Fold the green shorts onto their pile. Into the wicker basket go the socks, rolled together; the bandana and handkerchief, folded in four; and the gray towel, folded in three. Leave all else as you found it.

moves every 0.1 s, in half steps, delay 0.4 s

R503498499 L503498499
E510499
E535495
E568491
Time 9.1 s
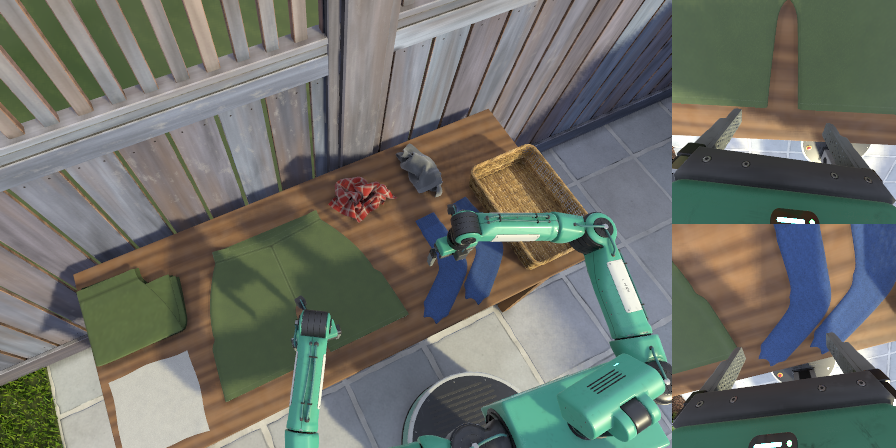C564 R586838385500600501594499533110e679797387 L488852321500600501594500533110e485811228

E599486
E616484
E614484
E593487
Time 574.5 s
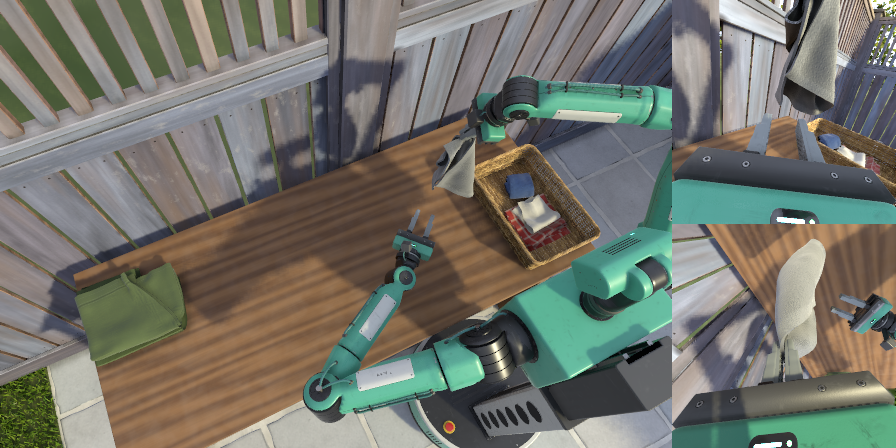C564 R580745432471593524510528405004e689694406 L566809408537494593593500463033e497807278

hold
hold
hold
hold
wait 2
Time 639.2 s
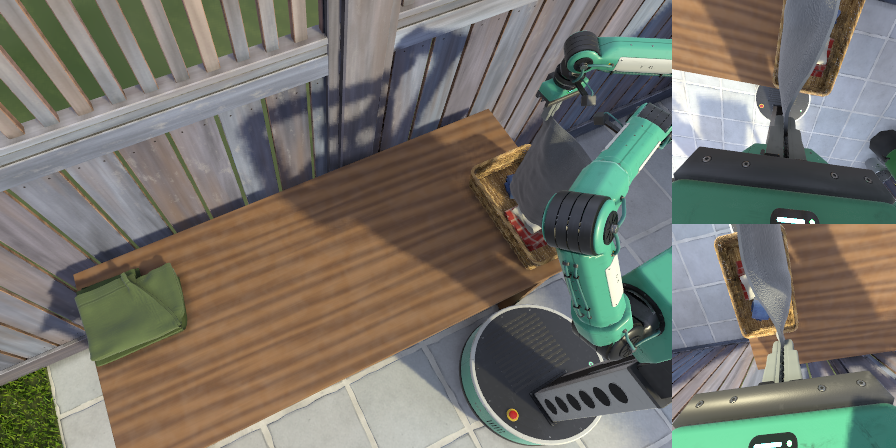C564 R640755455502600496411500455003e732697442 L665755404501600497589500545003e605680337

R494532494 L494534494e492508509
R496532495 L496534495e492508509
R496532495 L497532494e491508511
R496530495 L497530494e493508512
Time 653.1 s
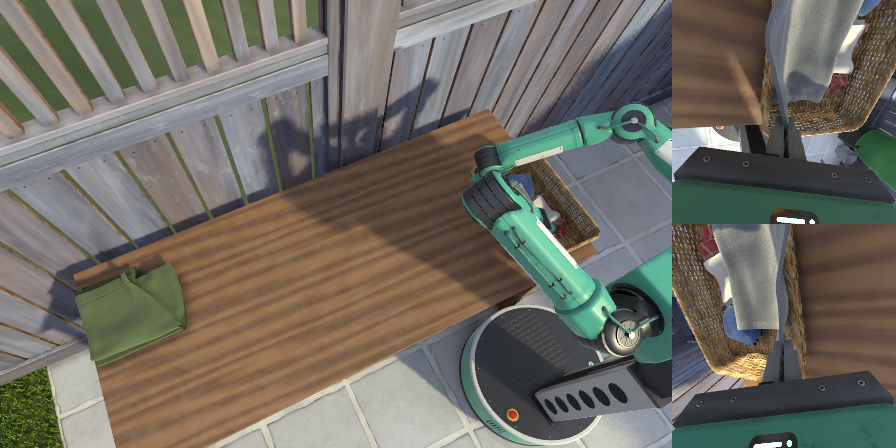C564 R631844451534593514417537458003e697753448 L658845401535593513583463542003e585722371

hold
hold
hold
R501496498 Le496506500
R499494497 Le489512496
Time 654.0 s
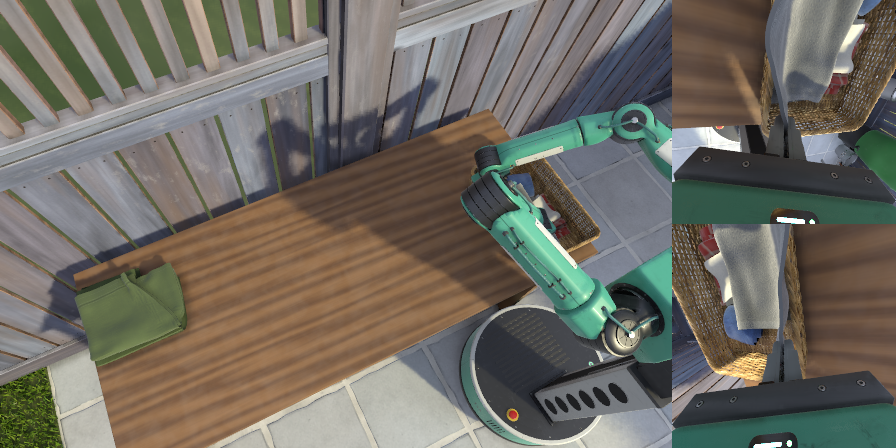C564 R631843452534593514417537458003e697752448 L659845401535593513583463542003e585723371

R498504496499500502500e505526507 L501508498499500502500e491520500
R503510499497500505500e509526512 L501510498499500506500e494522503
R506516501497500505500e511520513 L504512498498500508500e496522507
R506516501496500507500 L504510498496500507500e496522507
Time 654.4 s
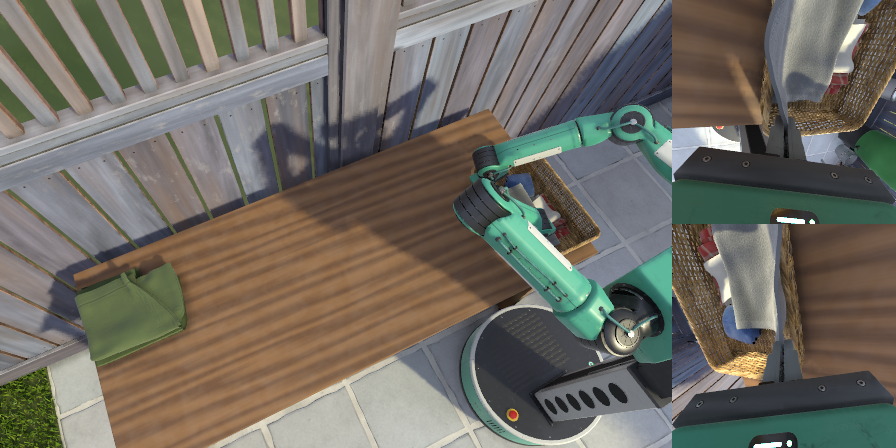C564 R628842450534593514417537458003e695753447 L658846401535593513583463542003e580727369

R506516501498500508500 L503510499496500507500e499520511
R508514502497500510500 L503512499496500507500e504520514
R511514501494500510500 L505512499496500511500e510518519
R511514501493500512500 L509510500495500513500e512518523
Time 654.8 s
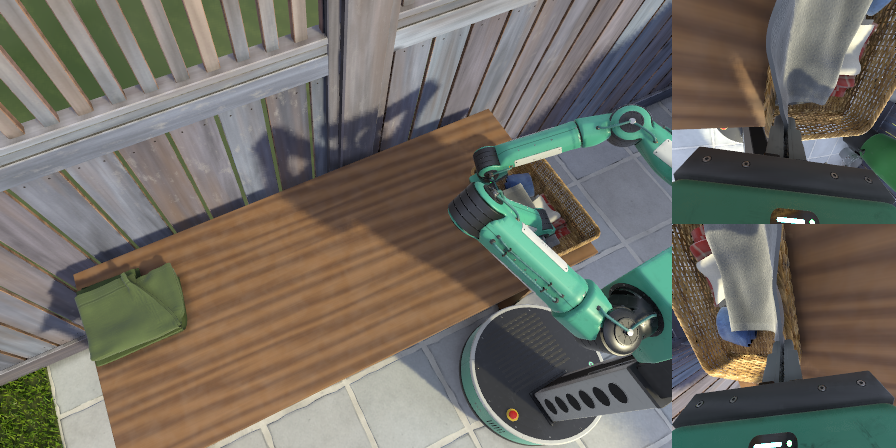C564 R629846450531594511416533458003e698757450 L658848401530595511584468543003e579732370

R511512501493500512500 L510508503495500513500e514518524
R508510502496500511500 L508508502494500510500e511518520
R506508501497500510500 L507506499496500507500e505516515
R504504500 L504504500497500505500e501520507
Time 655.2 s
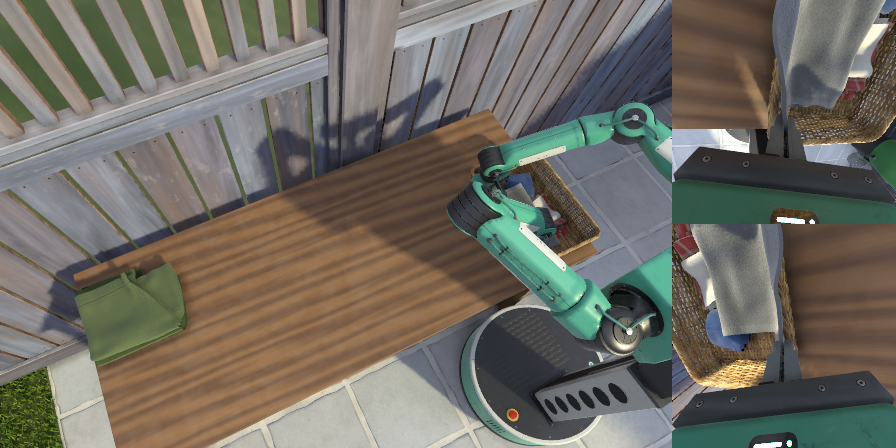C564 R630849451524597508414525456003e703758453 L659851401524597508587475544003e581736374

R505500499498500503500
R504500498
hold
hold
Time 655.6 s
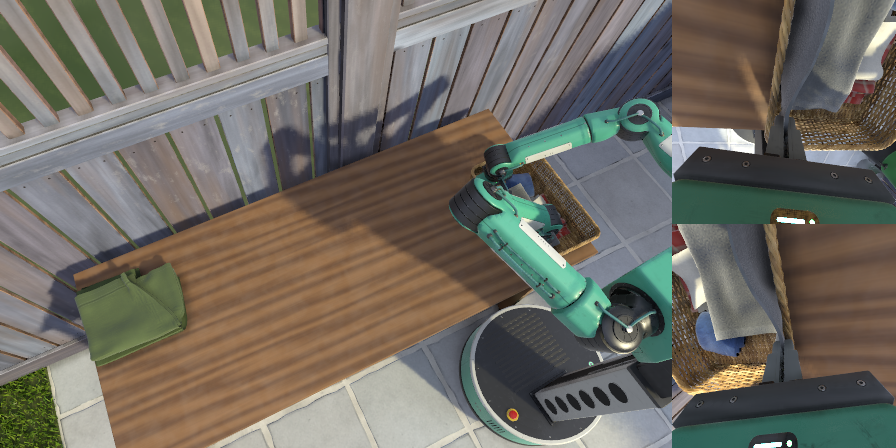C564 R631851452518598506412518456003e707759456 L660852402518598505588482544003e582739377

hold
hold
hold
hold
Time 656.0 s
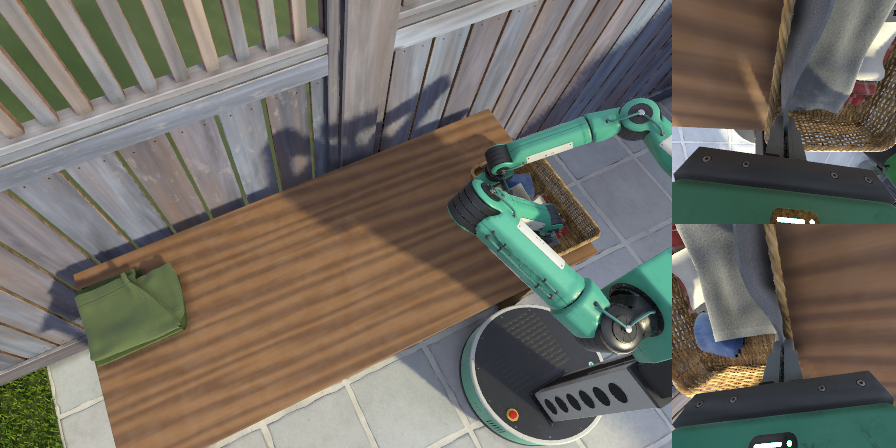C564 R631851452517598505412518456003e707759457 L660852402518598505588482544003e582740377

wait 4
R504498500499500502500 L503498499500500504500e500506504
R506498501497500505500 L506498501499500506500e501514507
R511498504495502509500 L511498501495500509500e508518514
R516498504494502510500 L512498502494500510500e514510520
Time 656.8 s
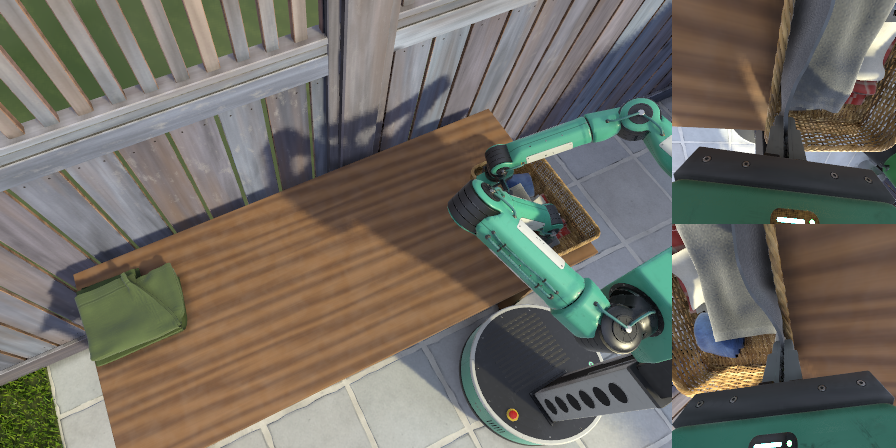C564 R631852452517598505412518456003e707759457 L660852402518598505588482544003e582740377

R518496508493500512500 L516498504495502513500e525504528
R518496505493500512500 L515498506495500513500e532496532
R518498505493500512500 L515498506494500515500
R517496507493500512500 L515496506495500513500
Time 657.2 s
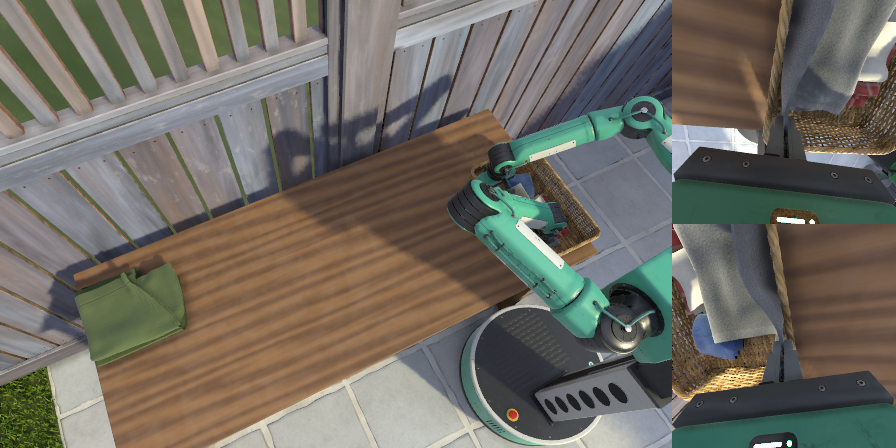C564 R633852453513599502411512456003e711759459 L661852402513599502589488545003e583742379

R518500505493500512500 L516500504493500512500
R516498504496500511500 L515500506494500510500
R516500504496500511500 L516502504494500510500
R515500506495500509500 L518502505497500510500
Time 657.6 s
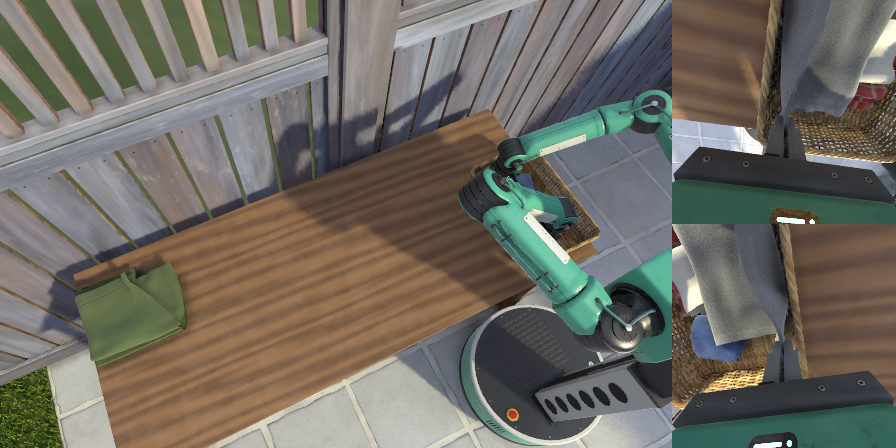C564 R636851454504600497411502455003e719759464 L664852404503600498589498545003e591741386

R518502505495500509500 L518504505497500510500
R516500504495500509500 L517504507495500509500
R515500506495502509500 L517504507495500509500
R513500505497500510500 L515502506497500510500
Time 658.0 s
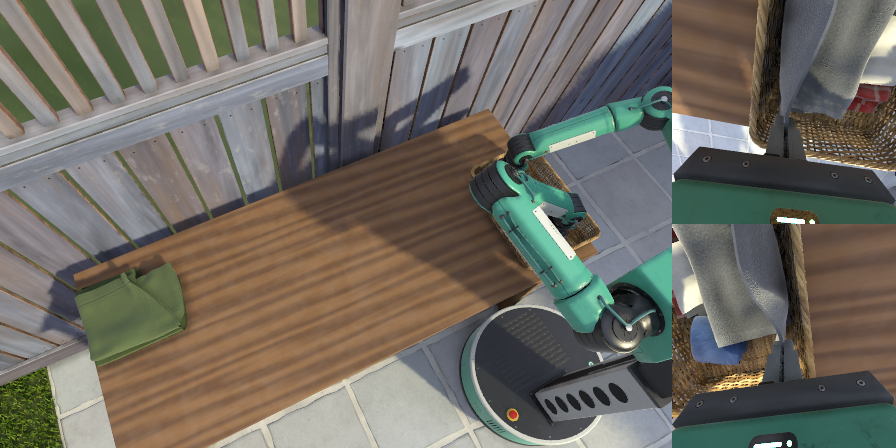C564 R639852456497600494411495455003e725759466 L666852405496600494589506545003e596741390

R516502504497500510500 L516504504497500510500
R514502503495500509500 L516506504495500509500
R514504503495500509500 L516508504495500509500
R513506505495500509500 L513510505496500507500
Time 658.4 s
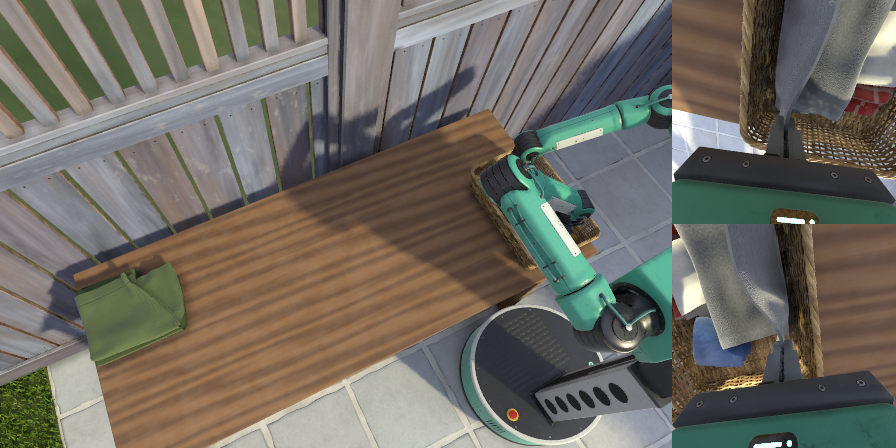C564 R642852457490599491411487456003e734761470 L670853407489599491589514544003e605742397

R513506505496500507500 L513510505498502508500
R511504504498500508500 L513510505498500508500
R512504502498500508500 L514510503496500507500
R514504503496500507500 L512510502496500507500
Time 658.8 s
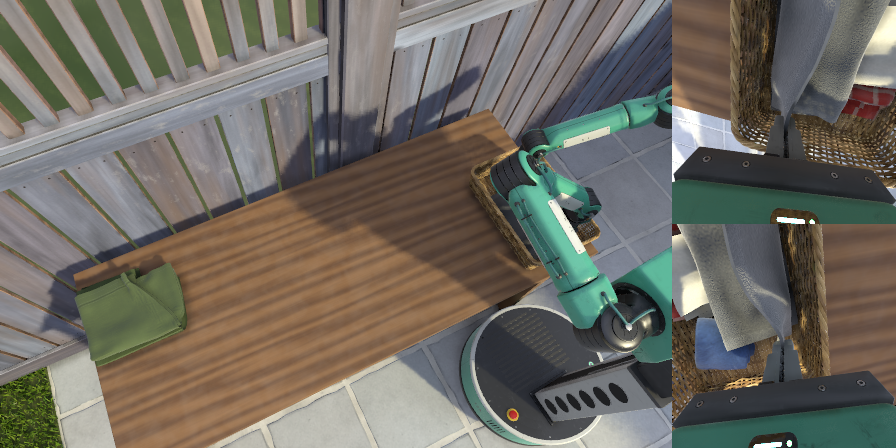C564 R645853459484598488412480456003e740763471 L674855408484598488588520544003e611744400

R511506504496500507500 L512510502496500507500
R511506504496500507500 L511510504498500508500
R512504502496500507500 L513510505498500508500
R511502501497500510500 L513510505496500507500e517528510
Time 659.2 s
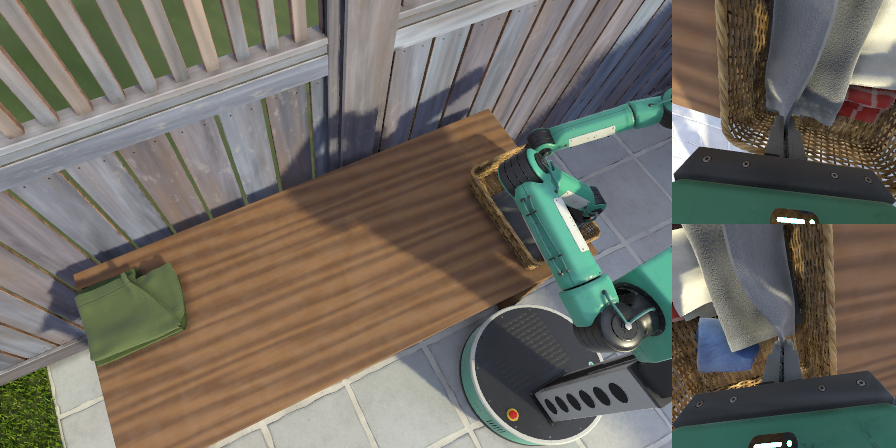C564 R648855460480597486413476457003e744764472 L676857410479597486587525543003e616746403

R511504501498500508500 L511512504496500507500e509536508
R510506503496500507500 L510514503496500507500e508536507
R508504502496500507500 L511512504498500508500e514536508
R508504502496502507500 L512512502499500506500e510538506
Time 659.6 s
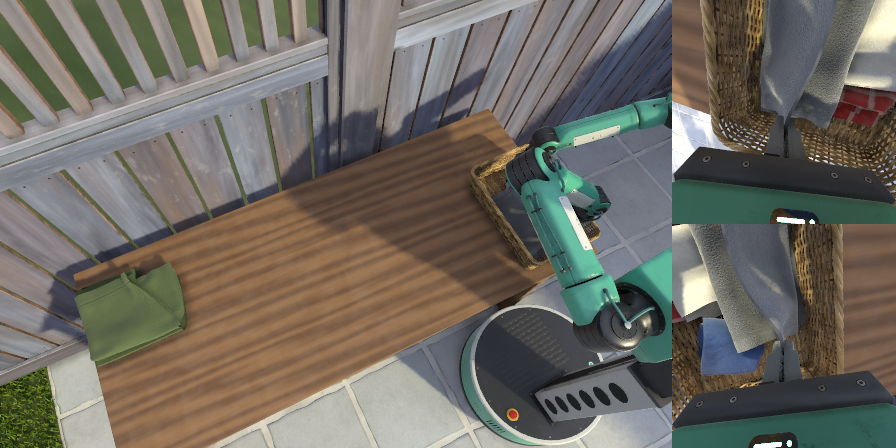C564 R651856461474595483415469457003e751767473 L679860411473595483585531542003e623750406

R508502502496500507500 L512512502499500506500e509538505
R510504503497500505500 L511512501496500507500e513538505
R511504501499500506500 L511512504497500505500e513532505
R509504500497500505500e512510500 L511512504497502505500e510534503
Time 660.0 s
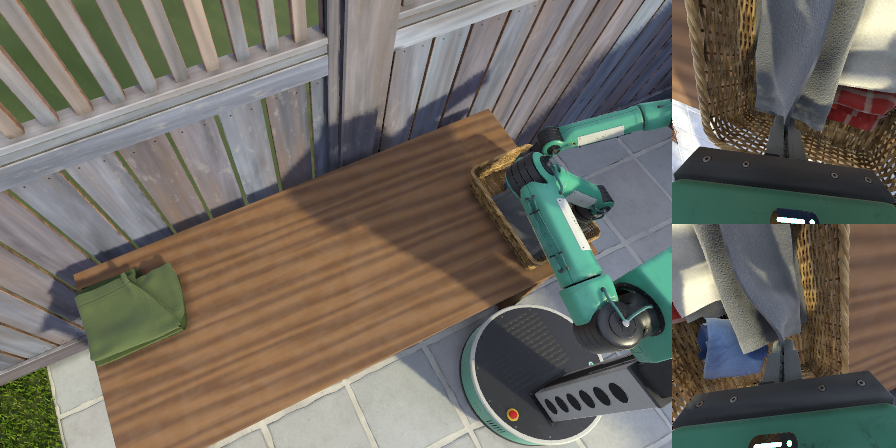C564 R653858463470593480416464458003e756770474 L682863413469593481583536542003e625758408

R508502502497500505500e512508500 L511510504e511534501
R506502501e510510499 L510510503500500504500e504532500
R505504499499500502500e509512500 L506508501e502532497
R503500499499500502500 L504504500499500502500e501528498
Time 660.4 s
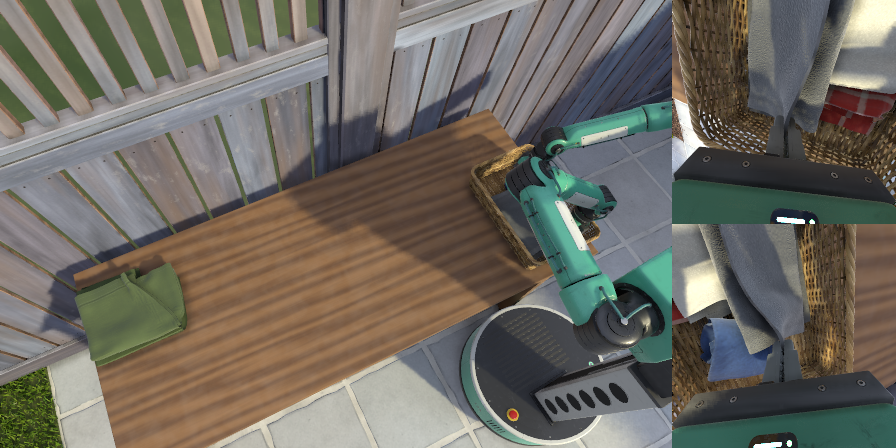C564 R655859464466591478418460459003e760772474 L684866414465591479582541541003e628765409

L503502499499500502500e497514498
R501498498
L499498497
hold
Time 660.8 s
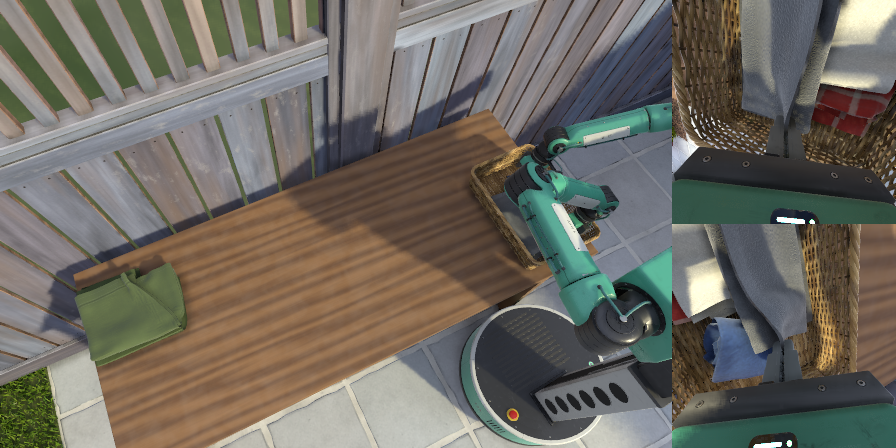C564 R656860464464591477419458460003e762773474 L686868415463590478581543540003e628771408

hold
hold
R498498496 L498498496
R497498494 L496498495
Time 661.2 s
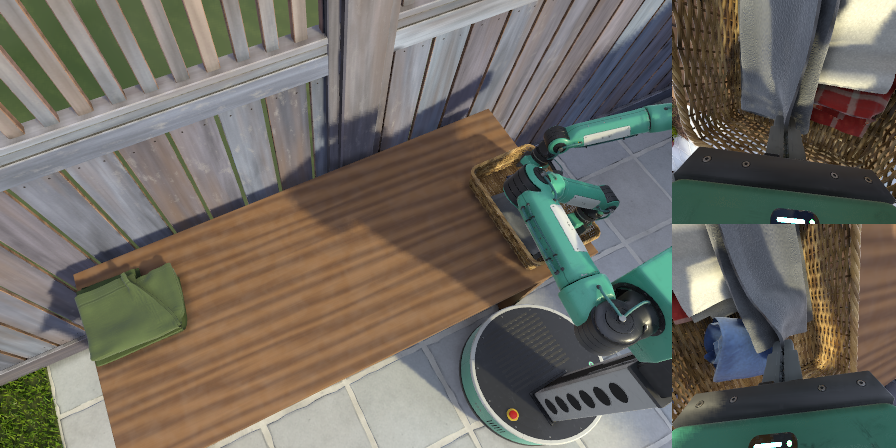C564 R656860464464591477419458460003e762773474 L686868415463590478581543540003e629772408

hold
hold
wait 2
R501498498 L502500497
R501500498 L504500493
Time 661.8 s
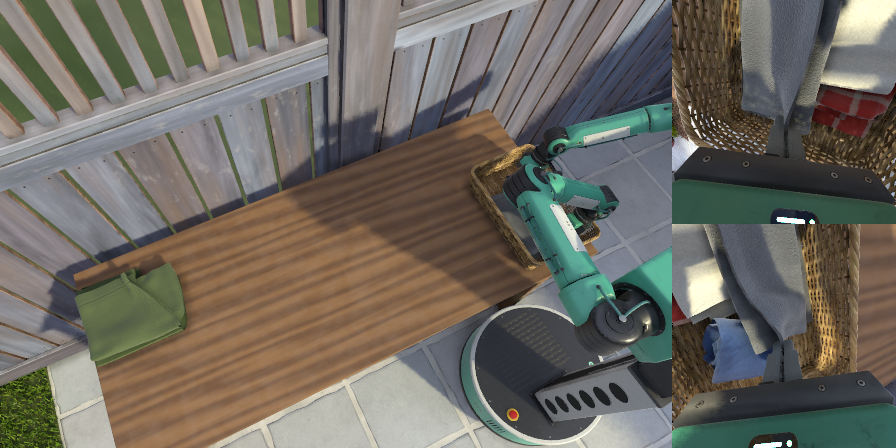C564 R656860464464591477419458460003e762773474 L686868415463590478581543540003e628771408

R503500499502500501510 L505500491500500500510
R501498498502500501505 L503500490500500500505
R498496496500500500507 L499498493500500500509
R494496494 L497496494
R494496494500500500505 L494494494500500500507
R494494494 L494496494
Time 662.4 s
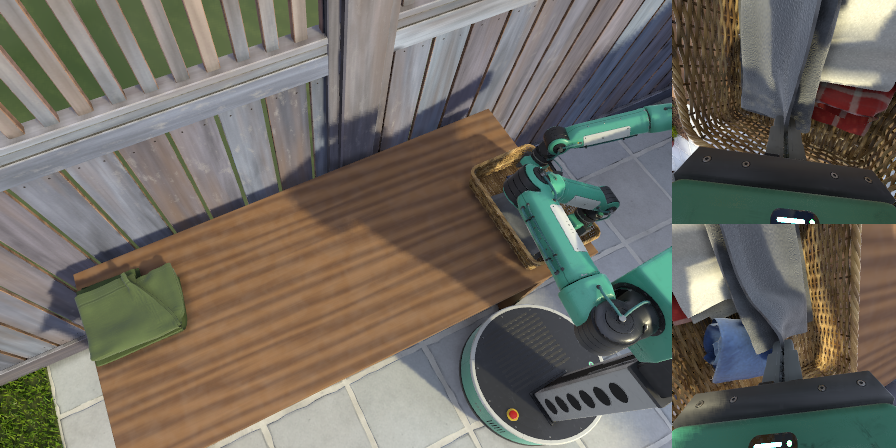C564 R656860464464591478419458459013e762773474 L687868414463590478581543540012e629772408

hold
R498496496 L498498496
hold
hold
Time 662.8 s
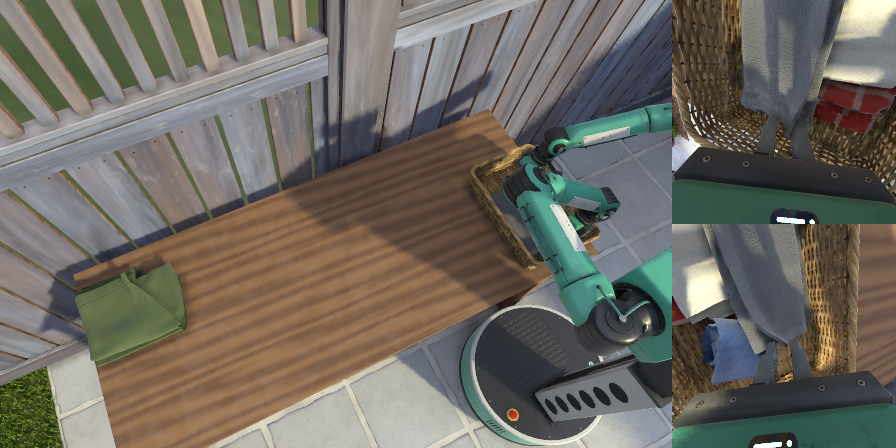C564 R655860464464591478419458460018e761773474 L686868413463590478581543540018e628771408

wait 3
R503498499502500497500 L503498499502500497500
R508498502504500493500 L508496502504500493500
R512496502506500490500 L513494505507500488500
R516494504506500485500 L518494505508500486500
R518494505507500483500 L519494506509500484500
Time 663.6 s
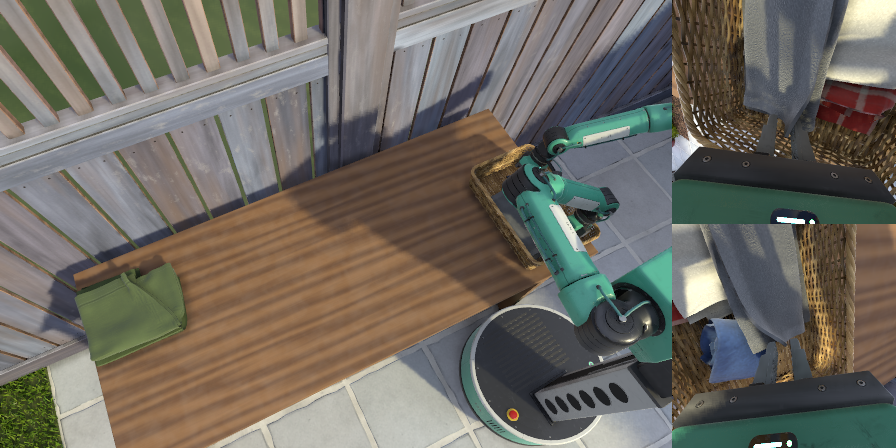C564 R655859464464591478419458460018e761772474 L686868413463590478581543540018e627771408

R518494508507500483500 L519490506509500484500
R517486507508500486500 L515486506508500486500
R514480503507500488500 L510480506505498487500
R509474500506500490500 L507474504504500489500
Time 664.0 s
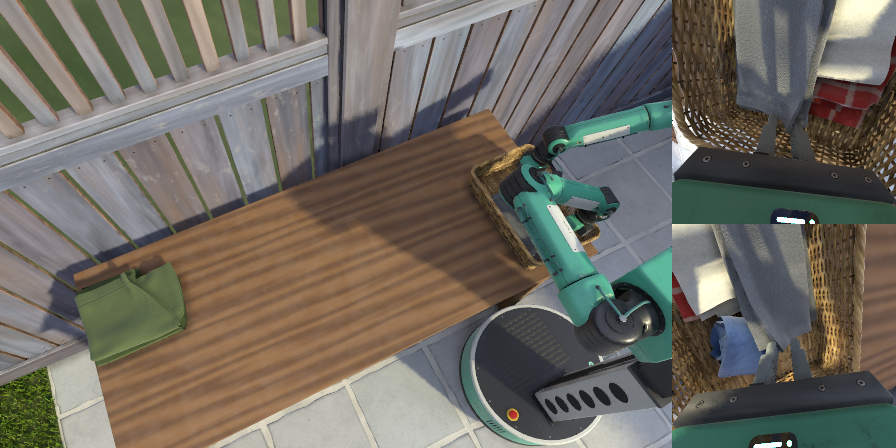C564 R658859465472594481415467458018e759768474 L689867414471594482584534542018e624771407

R506470501505500491503 L505470503505500491503
R501464498505500491500 L501462503505500491500
R498460496504500489504 L495452501505500491500
R494456494504500489500 L491446500506500490500
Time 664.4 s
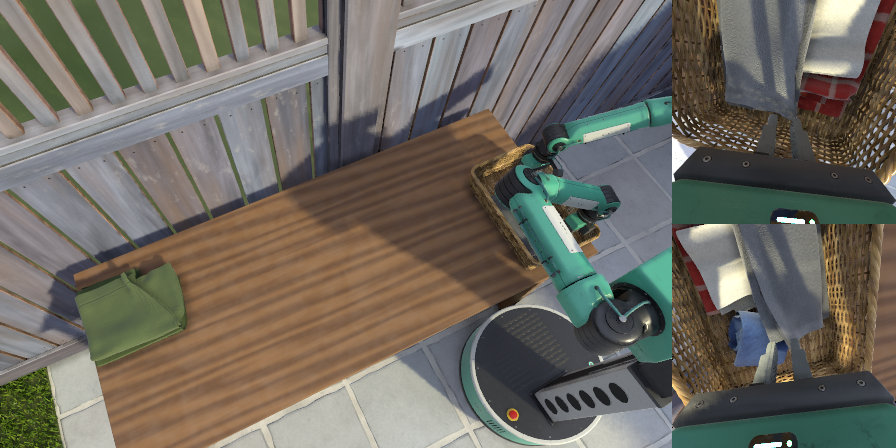C564 R661856467480597486413476457018e758765474 L692864416480597486587524543018e621770406

R492454493506500490500 L490444497506500490500
R492460493505500491500e475470495 L493454496505500491500
R496472495504498493500 L495468497503500495503
R498484499 L497484498
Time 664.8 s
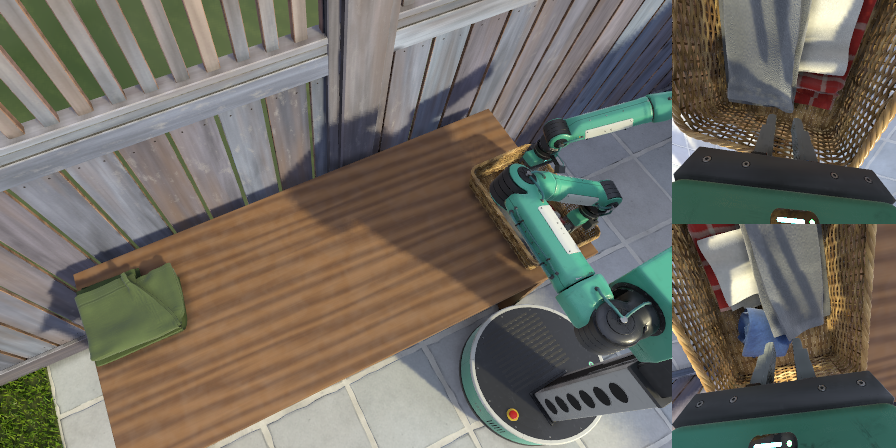C564 R662850467487599489411484456023e755759474 L692857417486598489588517544021e616766405

hold
hold
hold
L499498497501500498500
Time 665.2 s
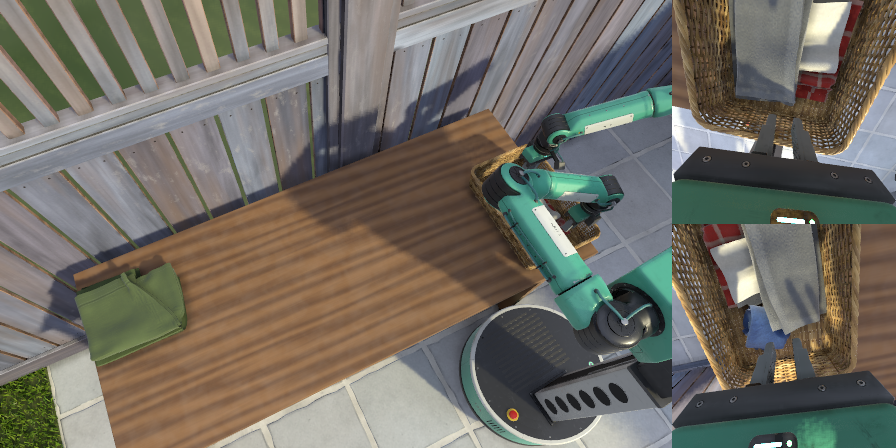C564 R660841466494600493411491456023e751752473 L690847417493600493589510544024e610760402

hold
hold
hold
R504492498500500500504 L498492496500500500503
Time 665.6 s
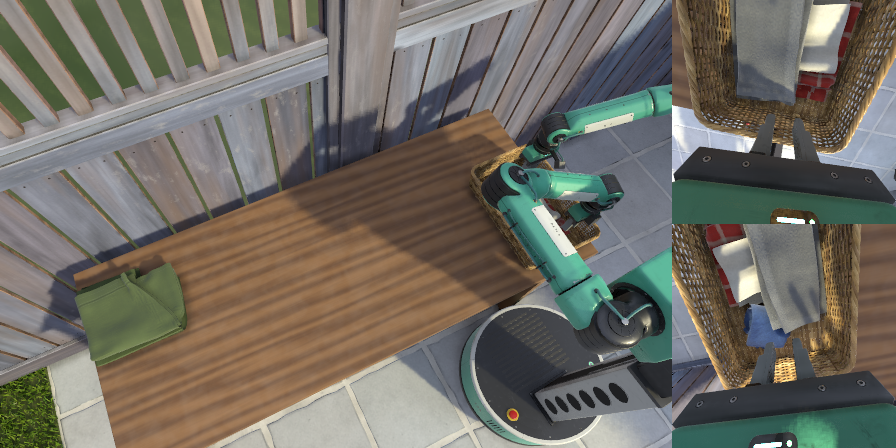C564 R660841466494600492411491455023e751752473 L690847417493599493589510544024e609760401

R506484497500500500510 L493482496500500500509
R512474495 L485470494
R518464497500500500511 L479460493500500500511
R524452498 L473448491
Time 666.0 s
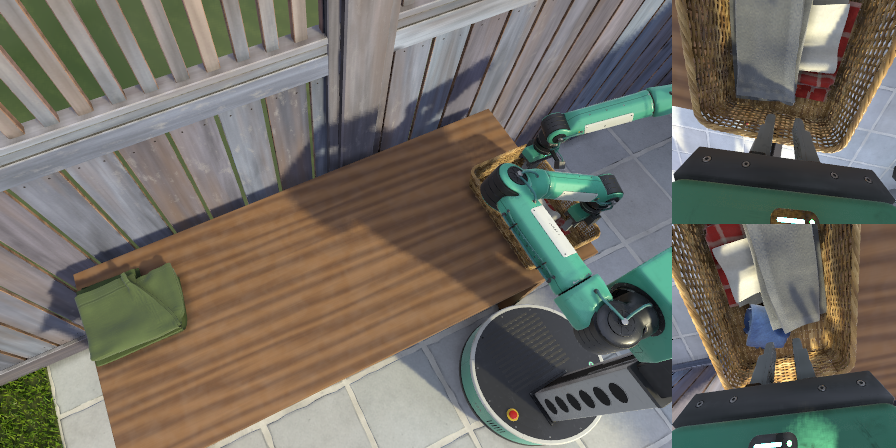C564 R661841466494600492411491455028e751752473 L690846417493600493589509544027e609760401

R529444498500500500511 L469438489500500500510
R533440498 L461432487
R538442498501500498509 L455434486500500500509e455456463
R544448500 L446440481502500501500e451458456
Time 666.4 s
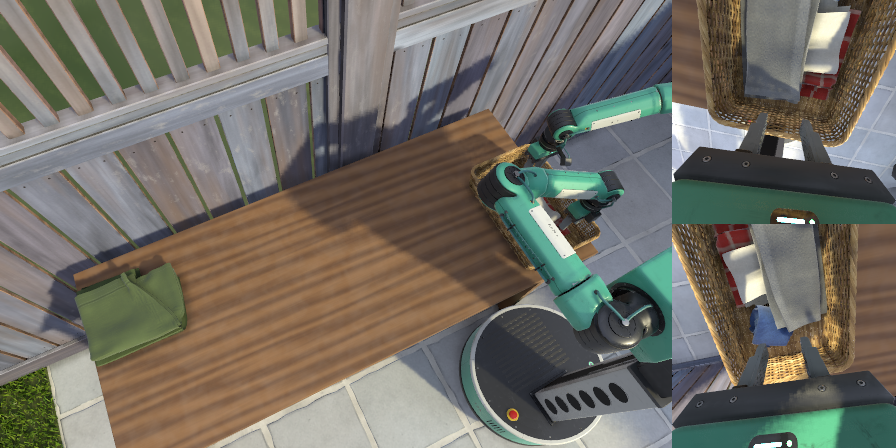C564 R664834466494600492411491455044e756748473 L686838416494600493589509544044e604755398

R548454500500500500507 L437448478502500501508e445462448
R556462499 L429458475503500499500
R559466501500500500507 L421462473504500500506
R562470501e562488489 L416468470504500500500
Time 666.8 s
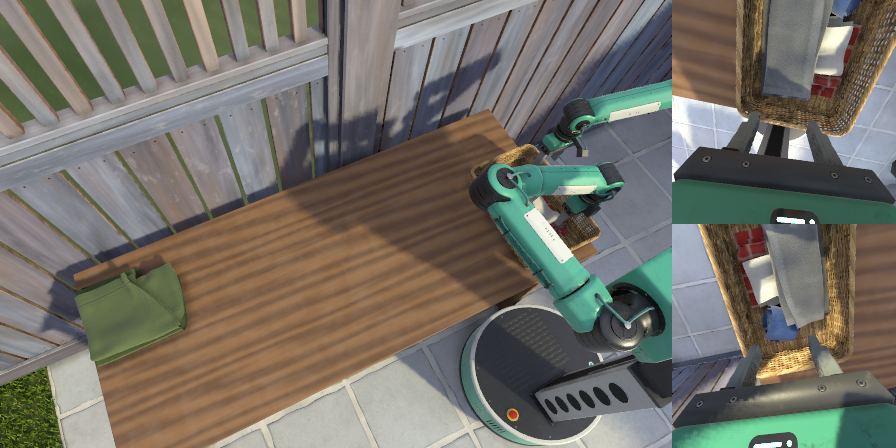C564 R672822467494600493411492456064e766742472 L677825413494600494589509545063e595745390

R564472500498500499507e561488486 L411470470505500499507
R564474500 L412470468505500499500
R566474501500500500506 L410470467504500500507
R565472503 L411470470504500500500
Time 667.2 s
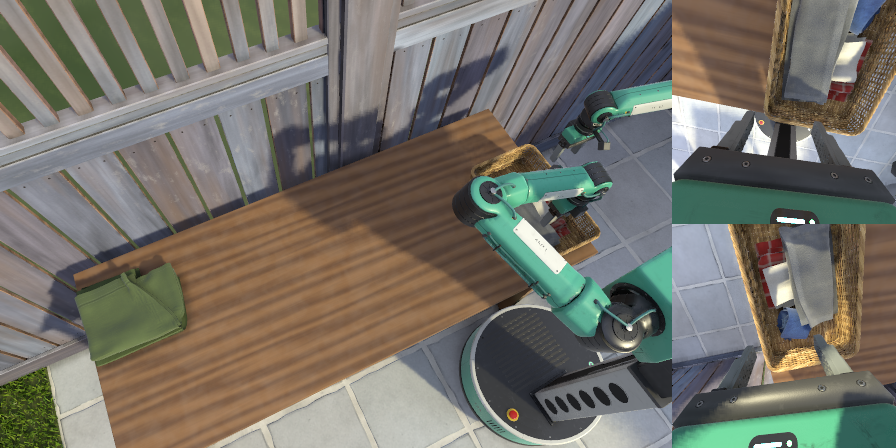C564 R685815467494600493411491456078e780739470 L660817408494600497589507545077e580740375

R565472503501500498507 L414472469504500500507e454498395
R565472503 L411470470506500501500e459500389
R564474500500500500506 L412470468506500501506e465506388
R562476501 L416470470504500500500e473512395
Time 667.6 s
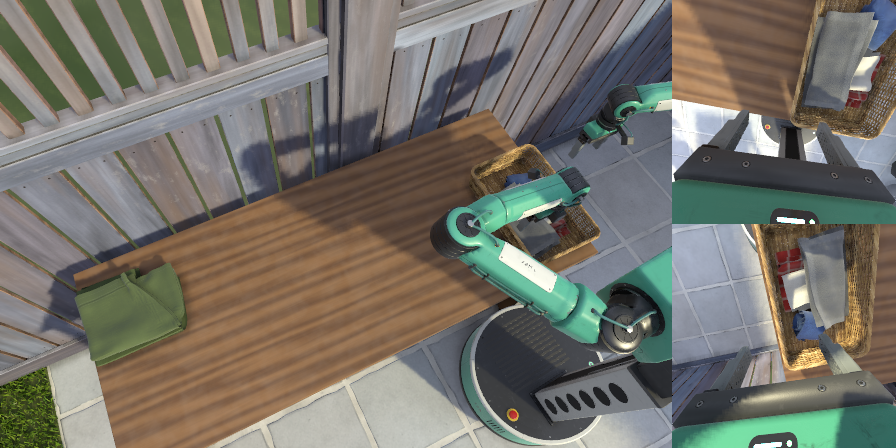C564 R697810468493599493411491456091e791738467 L644811403495600500589504545091e569739359

R561476502498500499504 L421472473504500500504e479514400
R554480503 L431478476e486514416
R543482501 L445482480503498499500
R530486501 L461486487502498501500
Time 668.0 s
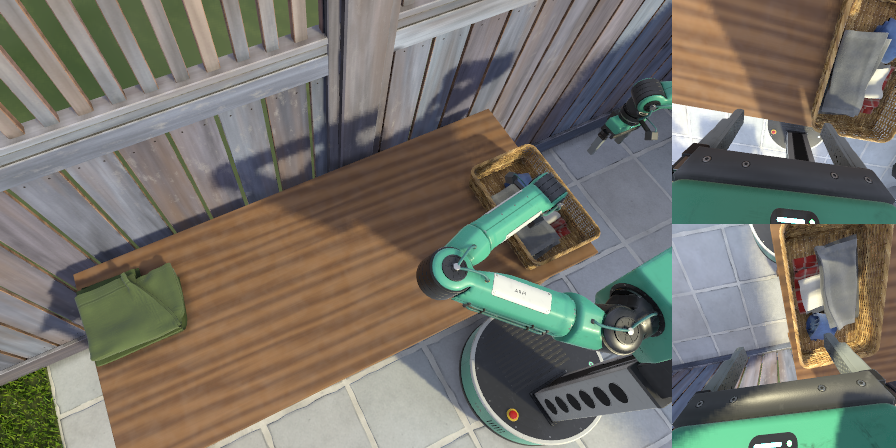C564 R712804469493600493411491456104e808739460 L623805396496600505589502545104e559740329

R519492499 L474490492502500501500
L489494496
R503498499
hold
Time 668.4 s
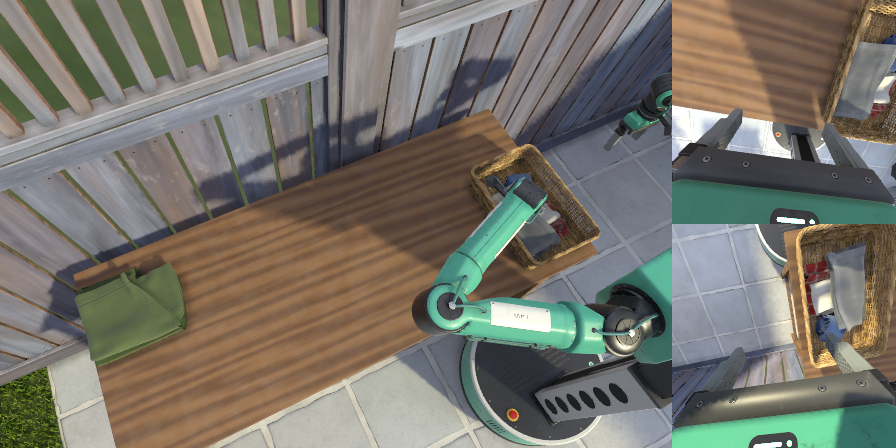C564 R721801470494599492411491456108e816741456 L611801392497600507589500545108e557743316

hold
hold
hold
hold
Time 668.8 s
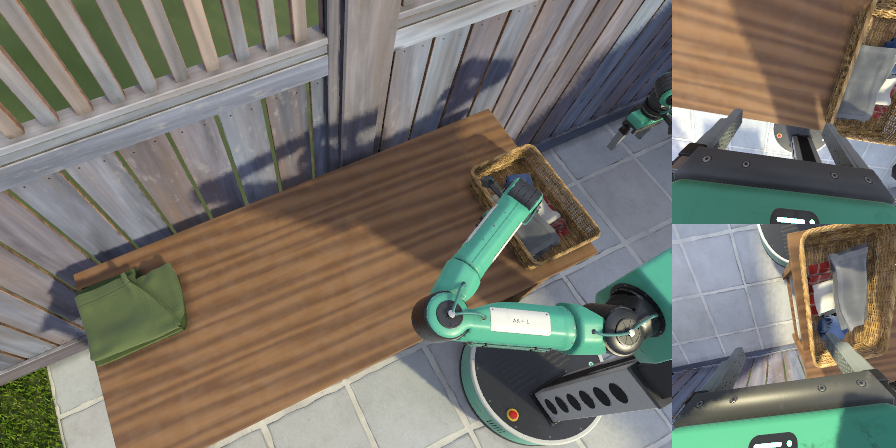C564 R723800470494599492411491456108e818741455 L609800391496600507589500545108e556744312

L503498499
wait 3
E508497
E531489
E565478
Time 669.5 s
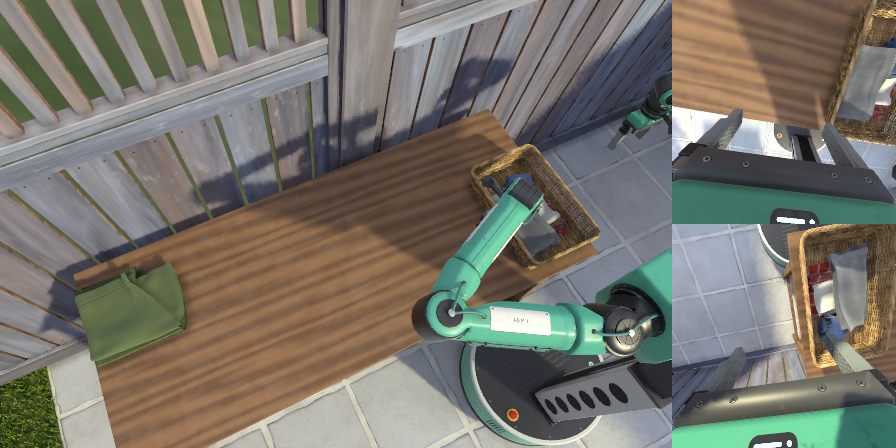C564 R723800470494599492411491456108e818741455 L609800392496600507589500545108e556744312

E597467
E619460
E623459
E609464
E578474
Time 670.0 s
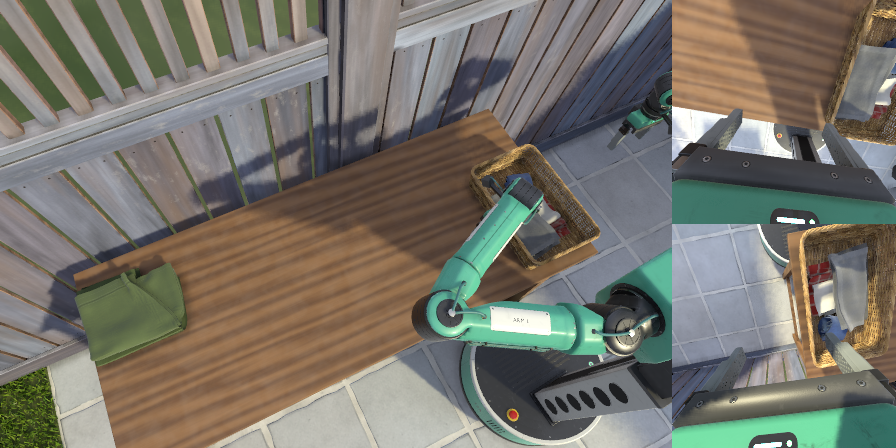C564 R723800470494599492411491456108e818741455 L609800392496600507589500545108e556744312

L501500497
hold
hold
L501498497
